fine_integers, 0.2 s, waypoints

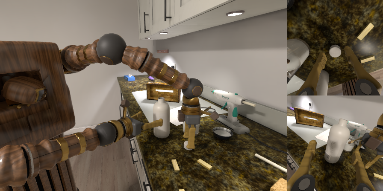R 416 311 109, 21 97 -14, 98 -21 0, 100. L 574 347 38, 0 0 -100, 45 -89 0, 53. Camera 684 -145 378, -51 81 -30, 85 52 -4
41591,31112,10880,-14748,-11908,-12863,10000,57430,34699,3751,30555,7260,-17,5314

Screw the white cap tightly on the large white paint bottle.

41590,31120,10892,-14747,-11913,-12861,10000,57493,34768,1947,30576,7106,23,5314
